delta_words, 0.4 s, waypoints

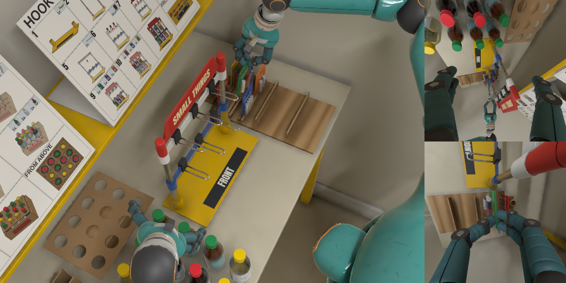R 36 953 831, -26 96 6, -85 -26 46, 0, tips 0 -6 145, 12 9 146, -12 8 146. L -147 905 376, -6 76 64, -87 -35 34, 126, tips 0 75 145, 12 -74 147, -12 -74 147. Base. Camera 1208, -5 85 53, 100 6 0

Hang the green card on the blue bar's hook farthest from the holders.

R right 30 up 11 near 89 tipleft 1 open 1t500515492i500489495m500489495 L right 0 B500500500
